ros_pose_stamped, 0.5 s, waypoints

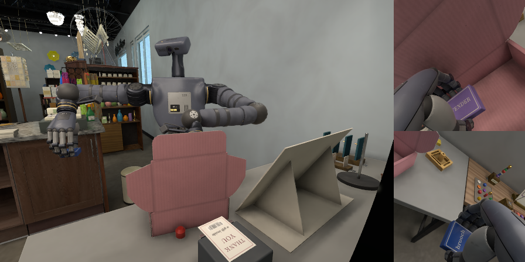R 458 -400 1057, 0 0 -100, 99 16 0, 47, tips 16 14 124, 21 76 125, 5 76 125, -12 76 121, -27 72 110. L 577 16 962, 0 0 -100, -99 -14 0, 46, tips 16 -15 125, 21 -75 125, 4 -75 126, -13 -75 121, -28 -90 109. Base. Camera 1146 -72 1262, -96 15 -21, 16 99 0
right_pose: {position: {x: 0.4577, y: -0.4004, z: 1.0571}, orientation: {x: -0.647, y: -0.762, z: 0.000, w: 0.001}}
right_gripper: {position: 0.0471}
right_thumb: {thumb_x: 0.0158, thumb_y: 0.0136, thumb_z: 0.1241}
right_index: {index_x: 0.0211, index_y: 0.0756, index_z: 0.1251}
right_middle: {middle_x: 0.0048, middle_y: 0.0758, middle_z: 0.1253}
right_ring: {ring_x: -0.0122, ring_y: 0.0761, ring_z: 0.1214}
right_little: {little_x: -0.0275, little_y: 0.0722, little_z: 0.1095}
left_pose: {position: {x: 0.5768, y: 0.0162, z: 0.9620}, orientation: {x: -0.756, y: 0.654, z: 0.001, w: 0.001}}
left_gripper: {position: 0.0457}
left_thumb: {thumb_x: 0.0156, thumb_y: -0.0146, thumb_z: 0.1245}
left_index: {index_x: 0.0212, index_y: -0.0752, index_z: 0.1254}
left_middle: {middle_x: 0.0039, middle_y: -0.0754, middle_z: 0.1257}
left_ring: {ring_x: -0.0126, ring_y: -0.0752, ring_z: 0.1215}
left_little: {little_x: -0.0277, little_y: -0.0905, little_z: 0.1088}
base: {forward: 0.0000, left: 0.0000, turn_left: 0.000}

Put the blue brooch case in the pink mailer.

right_pose: {position: {x: 0.4577, y: -0.4003, z: 1.0572}, orientation: {x: -0.647, y: -0.762, z: 0.000, w: 0.001}}
right_gripper: {position: 0.0325}
right_thumb: {thumb_x: 0.0161, thumb_y: 0.0257, thumb_z: 0.1229}
right_index: {index_x: 0.0209, index_y: 0.0702, index_z: 0.1243}
right_middle: {middle_x: 0.0045, middle_y: 0.0721, middle_z: 0.1245}
right_ring: {ring_x: -0.0120, ring_y: 0.0743, ring_z: 0.1209}
right_little: {little_x: -0.0274, little_y: 0.0720, little_z: 0.1095}
left_pose: {position: {x: 0.5760, y: 0.0163, z: 0.8989}, orientation: {x: -0.756, y: 0.654, z: 0.002, w: 0.002}}
left_gripper: {position: 0.0308}
left_thumb: {thumb_x: 0.0159, thumb_y: -0.0265, thumb_z: 0.1233}
left_index: {index_x: 0.0202, index_y: -0.0683, index_z: 0.1244}
left_middle: {middle_x: 0.0041, middle_y: -0.0715, middle_z: 0.1243}
left_ring: {ring_x: -0.0125, ring_y: -0.0732, ring_z: 0.1208}
left_little: {little_x: -0.0276, little_y: -0.0906, little_z: 0.1089}
